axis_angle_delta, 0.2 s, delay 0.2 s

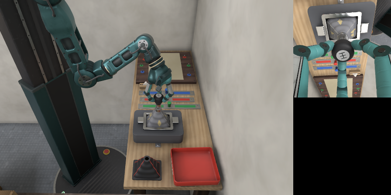R 359 199 218, 0 0 -100, -100 -4 0, 36, tips 0 -25 153, 24 14 153, -23 13 152. Base. Camera 772 -413 883, -46 58 -67, 79 61 -1

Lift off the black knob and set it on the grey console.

position: 0.0 0.0 0.3; rotation: 0.20 -0.22 0.95 1.0; gripper: 2.2; thumb: 0.0 1.1 -0.4; index: -1.5 -0.9 -0.6; middle: 1.3 -0.7 -0.5
